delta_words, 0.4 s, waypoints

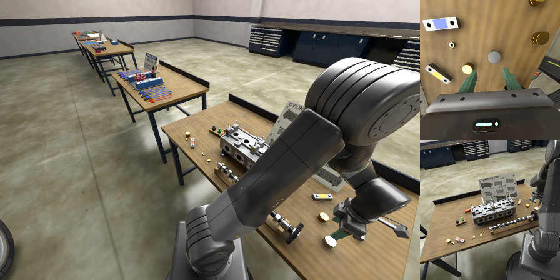R 460 604 204, 0 100 0, -60 0 -80, 60. Base. Camera 703, 0 66 75, 100 0 0

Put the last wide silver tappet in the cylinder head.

R right 10 down 36 near 18 ccw 1 B500500500
